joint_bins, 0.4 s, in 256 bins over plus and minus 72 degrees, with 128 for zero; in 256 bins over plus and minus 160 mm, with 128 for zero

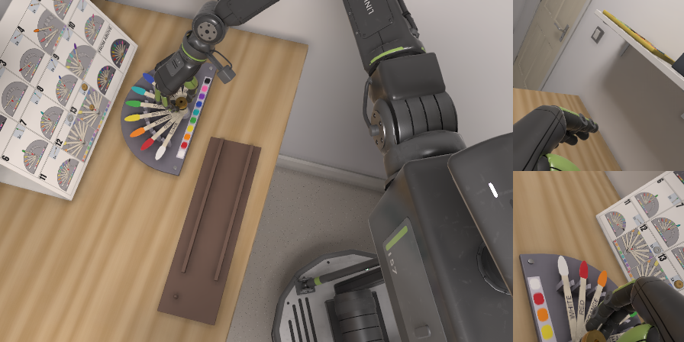R joints 0 97 -37 93 129 -20 -45, 385 -522 65, -1 0 -100, 96 28 -1, 19, tips 14 30 124, 23 63 125, 6 63 125, -9 41 58, -21 40 53. L joints 61 41 -43 139 22 -98 136, 492 130 412, 70 -62 -35, -65 -76 3, 96, tips 15 12 123, 21 -106 124, 4 -106 125, -13 -107 122, -28 -104 102. Torso joints 473. Base. Camera 309 59 1035, -6 -37 -93, -98 18 -1

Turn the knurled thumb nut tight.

107 137 139 135 103 145 174 11 128 125 129 128 129 129 128 130 129 128 129 127 128 129 127 128 128 128 128 128 128 128 255 128 128 128 128 128 128 128 128 128 128 128 128 128 128 128 127 128 128 128
